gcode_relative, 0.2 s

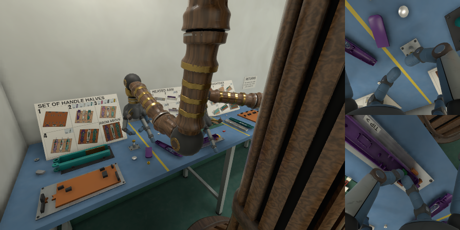R 404 1 838, 1 0 -100, -14 99 0, 0, tips 0 -10 179, 142 0 161, 0 9 179, -146 0 158. L 507 340 908, 0 -1 -100, -34 94 -1, 18, tips 0 19 163, 146 0 157, 0 -19 163, -142 0 161. Base. Camera -261 475 1339, 84 -38 -39, -41 -91 2

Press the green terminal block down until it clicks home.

T1 G91 G1 X0.6 Y-0.8 Z4.6 A0.0 B0.0 C0.0 S1.6
T1 M100 (thumb) 0.0 1.6 -1.9
T1 M100 (index) -3.8 0.0 3.6
T1 M100 (middle) 3.0 -1.1 -2.0
T2 G91 G1 X0.0 Y0.0 Z0.0 A0.0 B0.0 C0.0 S18.4
